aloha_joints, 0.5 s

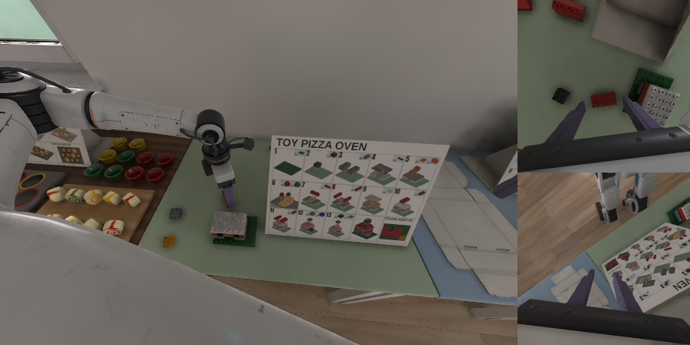R joints 130 60 -106 106 -66 103 -106, 400 -301 318, 0 0 -100, 46 89 0, 44. L joints 92 53 -110 113 -96 73 13, 410 237 47, 0 0 -100, -74 -67 0, 88. Torso joints 310. Base. Head 20 50. Camera 142 27 535, 60 22 -77, 34 -94 0
[1.612, 0.924, -1.918, 1.972, -1.674, 1.271, 0.224, 0.68, 2.273, 1.041, -1.850, 1.854, -1.145, 1.793, -1.852, 0.35, 0.310, 0.000, 0.000, 0.000, 0.351, 0.872]

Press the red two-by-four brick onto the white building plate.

[1.569, 0.911, -1.932, 1.951, -1.713, 1.234, 0.236, 0.68, 2.272, 1.041, -1.850, 1.854, -1.146, 1.793, -1.851, 0.35, 0.310, 0.000, 0.000, 0.000, 0.350, 0.872]
